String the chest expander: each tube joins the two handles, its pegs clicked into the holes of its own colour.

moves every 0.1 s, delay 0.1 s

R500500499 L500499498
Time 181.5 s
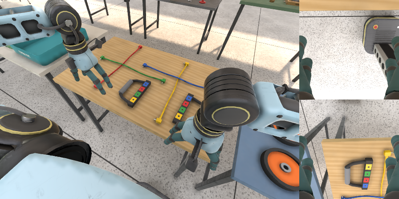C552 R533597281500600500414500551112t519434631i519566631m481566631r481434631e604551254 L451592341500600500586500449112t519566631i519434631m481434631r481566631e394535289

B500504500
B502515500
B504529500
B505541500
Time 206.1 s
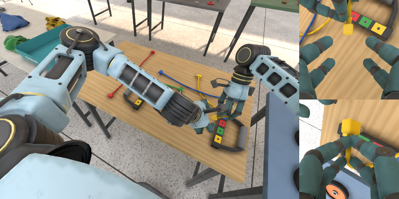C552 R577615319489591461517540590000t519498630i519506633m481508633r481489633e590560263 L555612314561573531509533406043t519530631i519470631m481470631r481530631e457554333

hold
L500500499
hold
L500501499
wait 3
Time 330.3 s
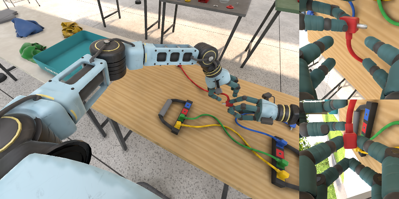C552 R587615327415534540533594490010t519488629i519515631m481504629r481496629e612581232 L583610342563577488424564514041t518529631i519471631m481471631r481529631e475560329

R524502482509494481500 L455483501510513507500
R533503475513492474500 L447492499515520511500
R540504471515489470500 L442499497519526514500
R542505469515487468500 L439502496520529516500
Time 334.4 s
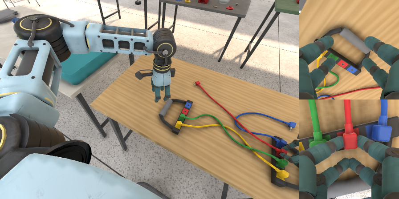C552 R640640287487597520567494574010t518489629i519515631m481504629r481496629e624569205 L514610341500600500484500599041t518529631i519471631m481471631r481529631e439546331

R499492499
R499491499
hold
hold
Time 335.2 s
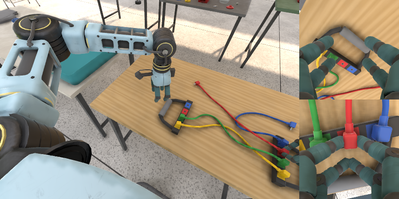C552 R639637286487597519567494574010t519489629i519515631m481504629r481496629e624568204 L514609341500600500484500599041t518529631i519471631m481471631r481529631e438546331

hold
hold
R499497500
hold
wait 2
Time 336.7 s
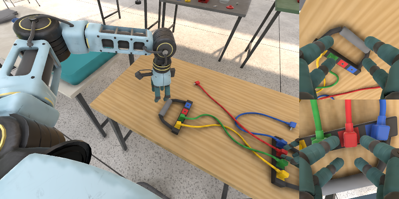C552 R639637286487597519567494574027t519479630i519522631m481517630r481483631e624568204 L514610341500600500484500599041t518529631i519471631m481471631r481529631e438546331

R502462496
R501452497r500498500
R500446498
R499450498
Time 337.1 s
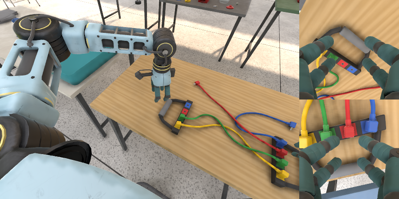C552 R640625285488597519567494574024t519480631i519520631m481520631r481480631e624565201 L514610341500600500484500599041t518529631i519471631m481471631r481529631e438546331

R499460499
R499475499
hold
hold
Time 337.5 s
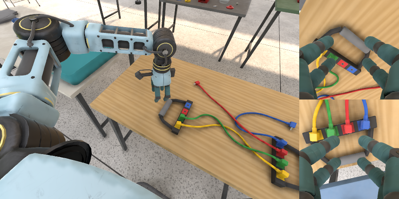C552 R640612284487597519567494574024t519480631i519520631m481520631r481479631e625561201 L514610341500600500484500599041t518529631i519471631m481471631r481529631e438546331

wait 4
R499500499
hold
hold
B502501500
B508503500
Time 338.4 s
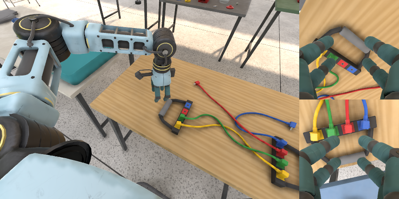C552 R640612284487597519567494574024t519480631i519520631m481520631r481479631e625561201 L514610341500600500484500599041t518529631i519471631m481471631r481529631e438546331

R499500500 B518505500
B528508500
B536511500
B542513500
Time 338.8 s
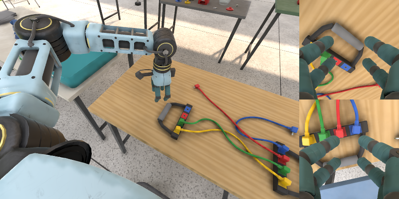C552 R640612285487597519567494574024t519480631i519520631m481520631r481479631e625562202 L514609342500600500484500599041t518529631i519471631m481471631r481529631e439546332

B548514501
B552515501
B553516500
B553517500
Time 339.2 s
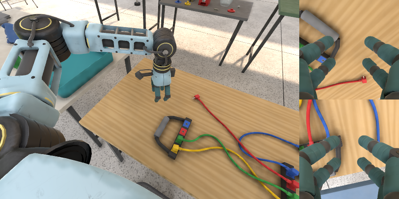C552 R640612285487597519567494574024t519480631i519520631m481520631r481479631e624561198 L514610341500600500484500599041t518529631i519471631m481471631r481529631e438546328

B552516500
B549515500
B544513500
B537511501
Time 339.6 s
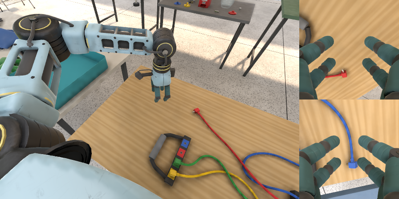C552 R640612284487597519567495574024t519480631i519520631m481520631r481479631e624561197 L514610341500600500484500599041t518529631i519471631m481471631r481529631e438546327

B529509501
B520506500
B511503500
hold
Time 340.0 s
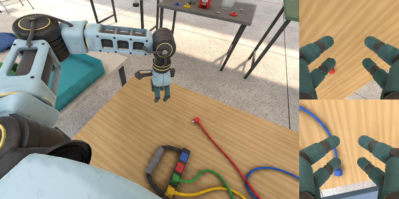C552 R640612284487597519567495574024t519480631i519520631m481520631r481479631e624561199 L514610340500600500484500599041t518529631i519471631m481471631r481529631e438546329

hold
hold
hold
hold
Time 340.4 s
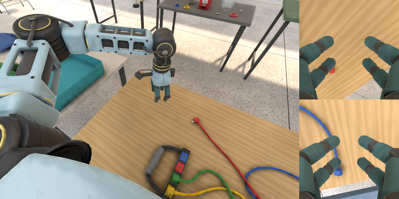C552 R640612284487597519567494574024t519480631i519520631m481520631r481479631e625561201 L514609341500600500484500599041t518529631i519471631m481471631r481529631e438546331

hold
hold
hold
L505500498500505500500
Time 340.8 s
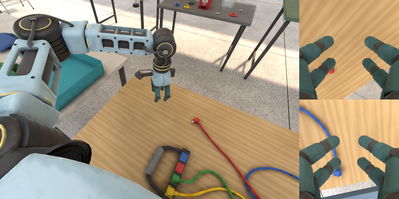C552 R640612284487597519567495574024t519480631i519520631m481520631r481479631e625561200 L514610341500600500484500599041t518529631i519471631m481471631r481529631e438546331

L513501497500511500500
L524503495500521500500
L532504493500528500500
L538504491500533500500
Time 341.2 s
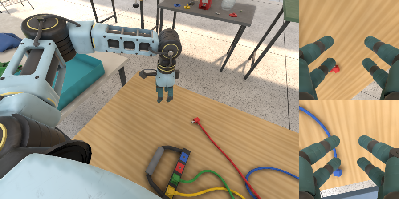C552 R640612284487597519567494574024t519480631i519520631m481520631r481479631e625561201 L519610340500600500498500600041t518529631i519471631m481471631r481529631e442546331

L541504490500535499500
L541504490500536499500
L541504490501536499500
L541505490501536499500
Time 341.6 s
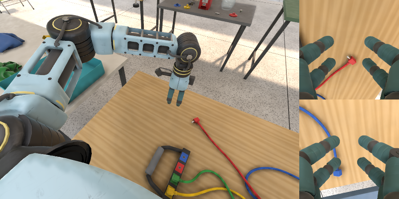C552 R640612284487597519567494574024t519480631i519520631m481520631r481479631e624561201 L534612337499600499541501591041t518529631i519471631m481471631r481529631e458548333

L541505490501536499500
L541504491500536499500
L541504491500536499500
L541504491500536499500
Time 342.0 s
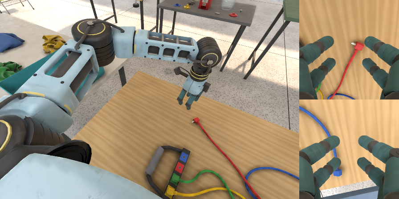C552 R640612284487597519567494574024t519480631i519520631m481520631r481479631e624561200 L546613334499600500571501571041t518529631i519471631m481471631r481529631e468549332

L539504491501535499500
L533504492501530499500
L525503494501523499500
L515501497500514499500
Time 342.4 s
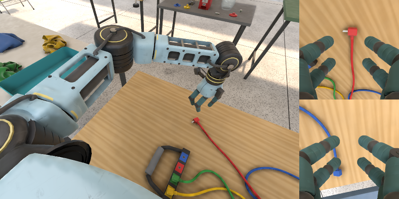C552 R640612284487597519567494574024t519480631i519520631m481520631r481479631e624561201 L558615332499600500592501540041t518529631i519471631m481471631r481529631e481551328

hold
hold
hold
hold
L500508494501498500500
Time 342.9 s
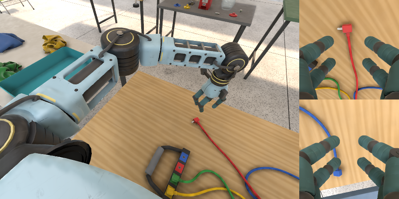C552 R640612284487597519567494574024t519480631i519520631m481520631r481479631e624561201 L561615331500600500595500531041t518529631i519471631m481471631r481529631e485552326

L501518488501496500500
L503532480500494500500
L504542476500493500500
L504546479
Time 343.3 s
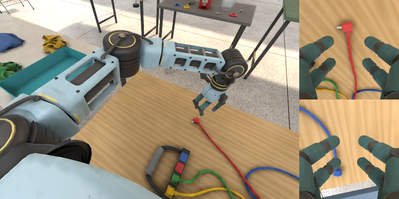C552 R640612284487597519567494574024t519480631i519520631m481520631r481479631e624561201 L562620328500600500594500535041t518529631i519471631m481471631r481529631e486554325

L502544486500496499500
L500537492
L499527497
L498516499
